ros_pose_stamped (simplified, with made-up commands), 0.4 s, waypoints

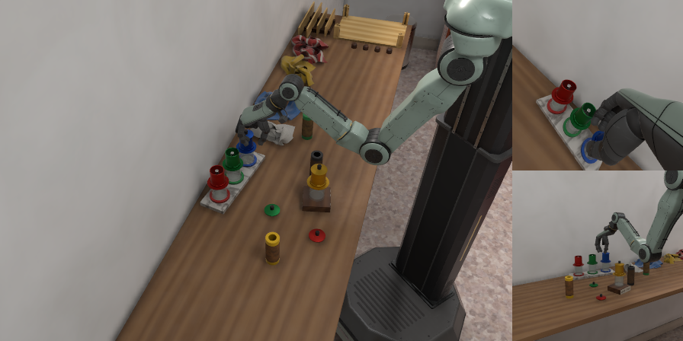R 468 -455 1042, 1 -1 -100, 75 -66 2, 30, tips 19 31 148, 31 81 150, 8 81 150, -13 48 78. Base. Camera 1110 680 2180, -35 -62 -70, -85 52 -3
pose: {position: {x: 0.4683, y: -0.4548, z: 1.0416}, orientation: {x: 0.911, y: 0.412, z: 0.004, w: 0.009}}
gripper: {position: 0.0304}
thumb: {thumb_x: 0.0189, thumb_y: 0.0315, thumb_z: 0.1484}
index: {index_x: 0.0311, index_y: 0.0809, index_z: 0.1497}
middle: {middle_x: 0.0081, middle_y: 0.0810, middle_z: 0.1498}
ring: {ring_x: -0.0133, ring_y: 0.0481, ring_z: 0.0785}
base: {forward: 0.0000, left: 0.0000, turn_left: 0.000}

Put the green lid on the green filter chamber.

pose: {position: {x: 0.4951, y: -0.3169, z: 0.9707}, orientation: {x: 0.911, y: 0.413, z: 0.004, w: 0.006}}
gripper: {position: 0.0305}
thumb: {thumb_x: 0.0190, thumb_y: 0.0318, thumb_z: 0.1484}
index: {index_x: 0.0311, index_y: 0.0803, index_z: 0.1495}
middle: {middle_x: 0.0081, middle_y: 0.0810, middle_z: 0.1497}
ring: {ring_x: -0.0133, ring_y: 0.0482, ring_z: 0.0797}
